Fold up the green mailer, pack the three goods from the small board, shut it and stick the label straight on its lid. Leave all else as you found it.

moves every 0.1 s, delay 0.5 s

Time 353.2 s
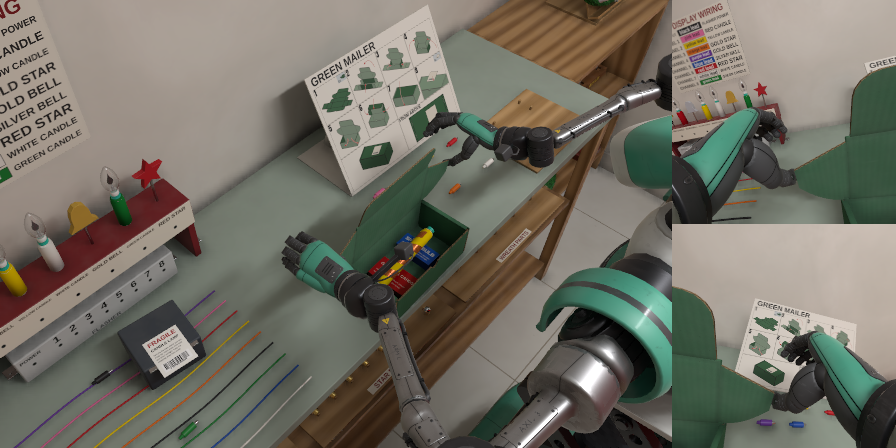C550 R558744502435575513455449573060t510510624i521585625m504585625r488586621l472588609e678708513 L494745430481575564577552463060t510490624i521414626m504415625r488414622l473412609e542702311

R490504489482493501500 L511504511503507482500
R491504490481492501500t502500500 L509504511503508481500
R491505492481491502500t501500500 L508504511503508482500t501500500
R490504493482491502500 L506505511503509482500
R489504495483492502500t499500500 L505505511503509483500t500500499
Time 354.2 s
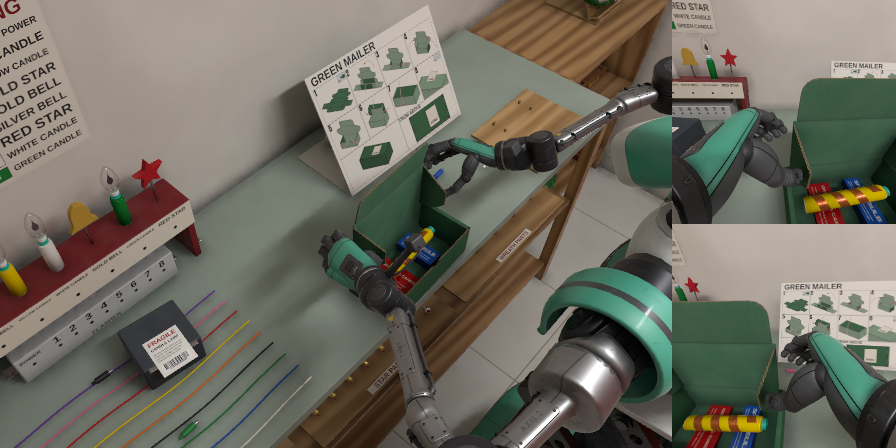C550 R553748482435570470442479579063t518508625i521585625m504585625r488586621l472588609e676710513 L513748437524570568584520450062t517492625i521414626m504415625r488414622l473412609e541703312

R498500500497499501500e499498500 L501499502
Lt500499500
R501500500t500501500
hold
hold
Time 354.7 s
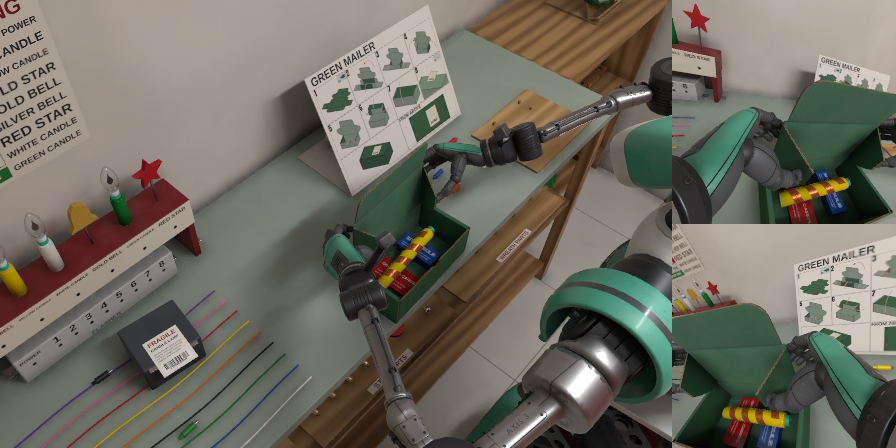C550 R548749479439559447432494573063t516508625i521585625m504585625r488586621l472588609e674710513 L515749443546559566580506440063t516493624i521414626m504415625r488414622l473412609e539714316

L500500500500499499500t500496500i500502500m500503500r500503500l500503500
L501499500t500494501i500504500m500505500r500505500l500505500
L501499501i500504500
L501499501501500500500t500495500i500504500m500505500r500505500l500504500
Li500505500m500505500r500505500l500504500
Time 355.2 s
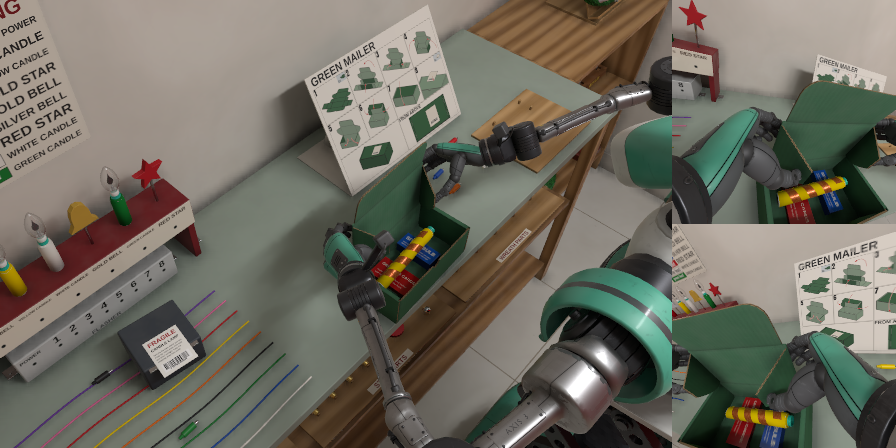C550 R548749479439558447432495573062t515508624i521585625m504585625r488586621l472588609e674710513 L516749443546559566579506440062t515492624i521414626m504415625r488414622l473412609e539714316

L500499500t501497500i500505500m500505500r500505500l500504500
L500499501500500499500t501496500i500505500m500505500r500505500l500504500
Lt501496500i500506500m500501500r500505500l500504500
Lt501495500i500506500r500505500l500504500
L501499500t501495500i500501500r500501500l500504500
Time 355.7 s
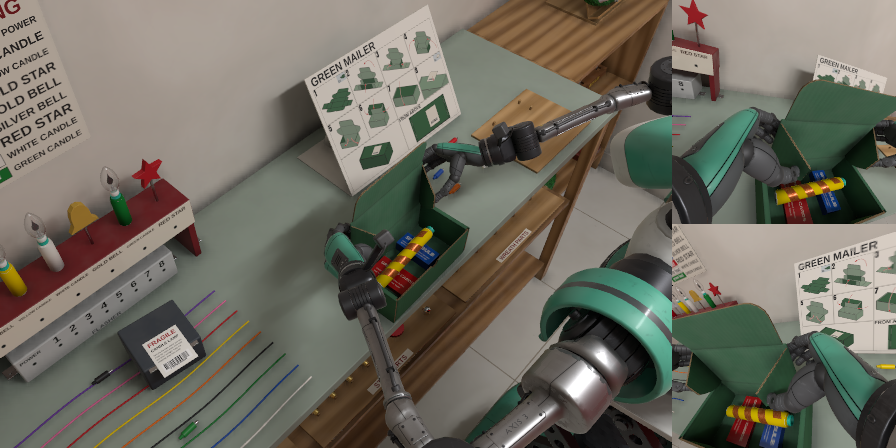C550 R548749479439558447432495573062t515509624i521585625m504585625r488586621l472588609e674710513 L516749443546558567580505440050t514486624i521420626m504421625r488421622l473419609e539714316

Rt500500499 L501499500501500499500t501495500r500499500l500505500
Lt501494500l500505500
L499499501l500505500
L499499502500501500500t501494500l500505500
Rt500500501 L498499502500501499500t501494500l500505500
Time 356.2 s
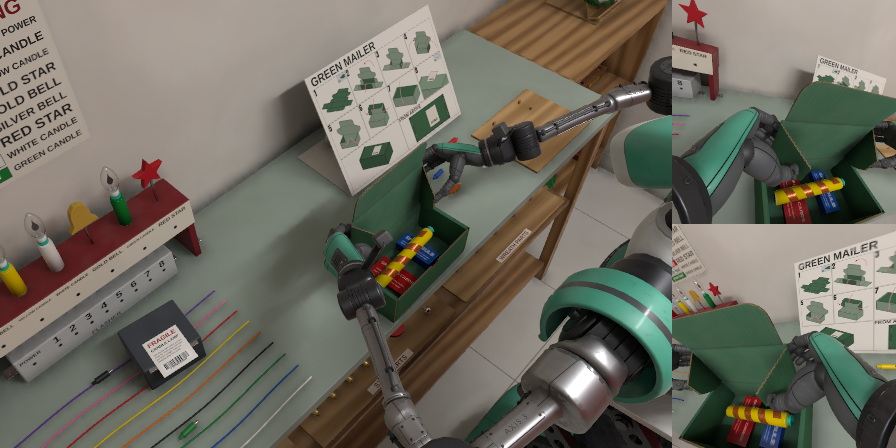C550 R548749479439558447432495573062t515509624i521585625m504585625r488586621l472588609e674710513 L516749443547558567580505440043t514483625i521426626m504424626r488427622l472425609e539714316

L498499502t501494500l500505500
Rt501499501 L498498502501500499500t501493500l500506500
L498498503501501499500l500506500
L498498503501501499500t501493498i500505499m500502499r500502499l500495500
L498498503501501498500t502481494i500513498m500506499r500504499l500490500
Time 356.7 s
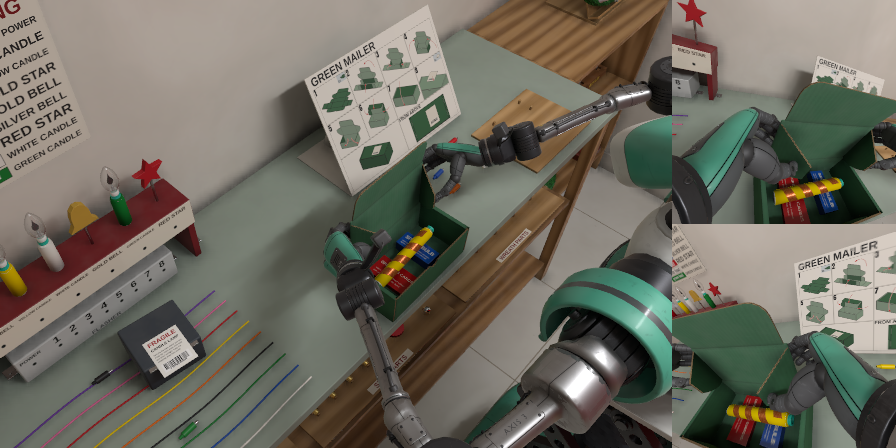C550 R548749479438558447432495573062t515509623i521585625m504585625r488586621l472588609e674710513 L516749444548557567579504439040t514479625i521424626m504424626r488424622l472432609e538715316

Rt501500500 L499497503501501498500t504469487i500519495m500509497r500506499
L499497503501501498500t504469487i500520495m500509498
Rt501501500 L500498503501501498500t503478490i499518494m500508498r500504499l500499500
R501500499501500501500 L501499502502502498500t501489496i499516495m500506499r500504500l500503500
R503501497504500504500 L505500499506502502500t500490496i499518494m500505499l500505500
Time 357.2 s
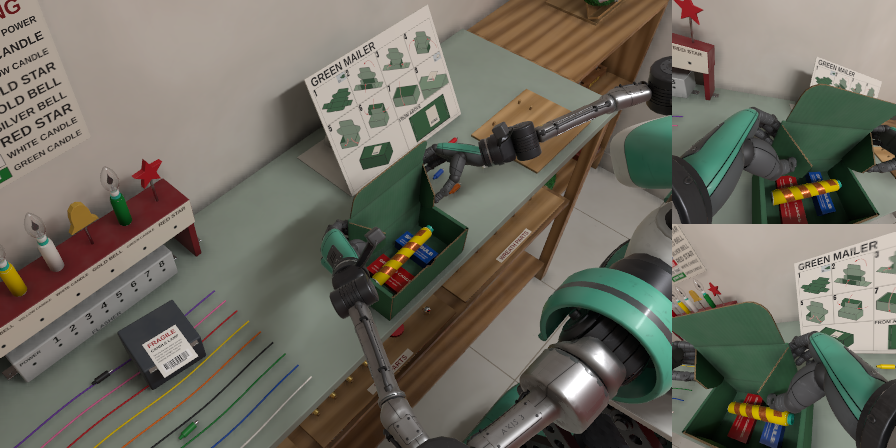C550 R548749479439558447432495573063t515508624i521585625m504585625r488586621l472588609e674710513 L515748445551554567579503438028t515470624i521427625m504426625r488426621l472433610e538718318

R506503494508500508500 L508501495509502507500t501489496m500505499
R508504493510500511500t501502500 L511500493511502510500t501487495i500518494m500505499r500503500l501504500
R509504493511500512500 L511500493511502510500t501485494m500505499r500503499
R508505493511500512500 L511501494512502509500t501485493i500518493m500506498r500503499l500503500
R508505493510500513500 L510502494512502510500t501484492i499519492r500503500
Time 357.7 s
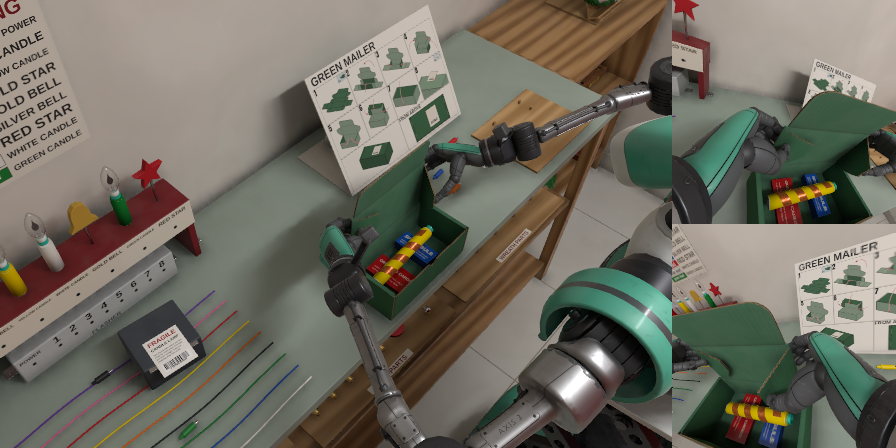C550 R548749479438558448432493573063t515507624i521585625m504585625r488586621l472588609e674711513 L514747446554551567577502436001t516452618i520437623m504435623r488432621l472430609e538721320

R507506493510500513500 L510503493511501511500i499520492m500507497l500502500
R507507493510500512500 L510503492510501511500e529541497
R507507494511500512500e508522490 L509504492509501510500t500484492r500503499e530538500
R507508494510500512500 L509505493508500509500
R506508494510500512500 L508506493508500509500
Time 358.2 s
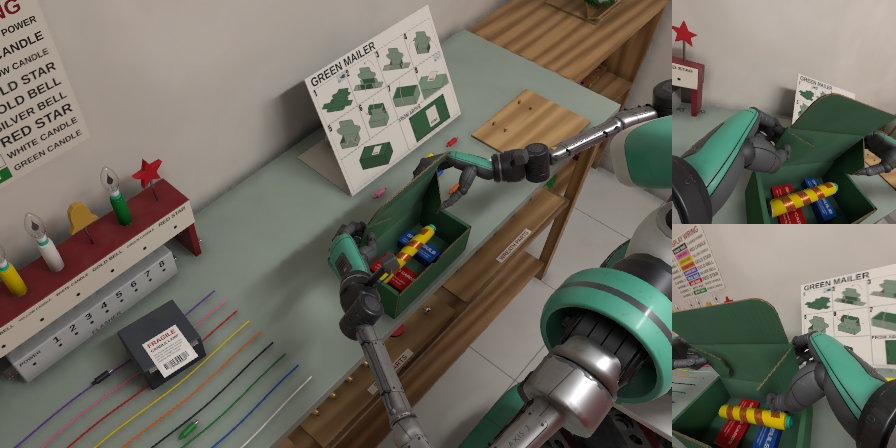C550 R551751476428554457435468569062t515508624i521585625m504585625r488586621l472588609e680722511 L519747444548546575573527437000t516452620i522438624m504437623r488436620l472436609e543725315

R506509494510500512500 L509507493507500508500
R505509495510500512500 L508507494507501508500
R505509495510500511500t499500500 L508507495507501508500t499483492i497521491m500507497l500501500
R503506496506500508500 L504505497
L502502499
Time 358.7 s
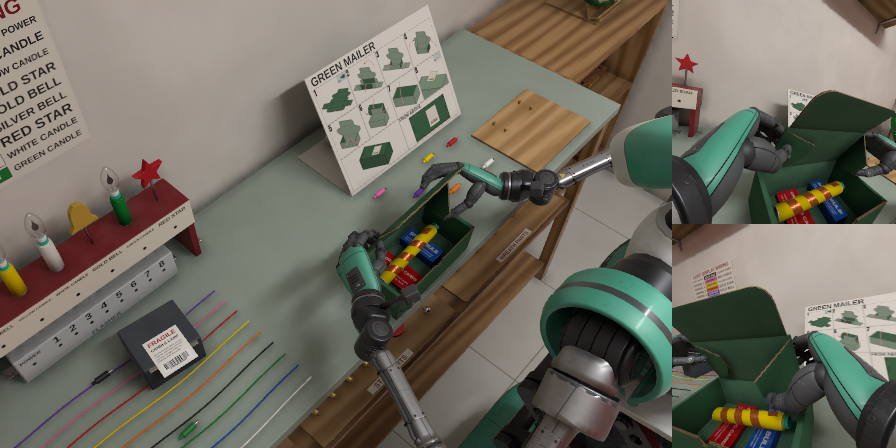C550 R555754473417545466445444561061t516509624i521585625m504585625r488586621l472588609e686734506 L523749440540541582566549443000t517453620i523438625m504438623r487439620l473437609e557744313

hold
hold
Lt499484492r500502500l500501500
R500500500501500500500t500499500 L501500500501500501500
R499502501502500502500 L501501499503500503500
